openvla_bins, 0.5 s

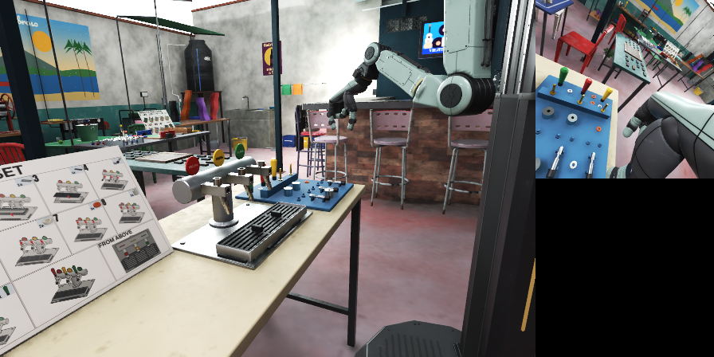R 273 -197 1156, 4 97 25, -65 -16 74, 35, tips 19 18 149, 20 92 150, 8 53 90, -13 49 80. Base. Camera 1149, -4 -97 -25

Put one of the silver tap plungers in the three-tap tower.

130 127 135 130 196 147 44 128 134 128 128 124 128 128 128 128 128 128 128 128 128 128
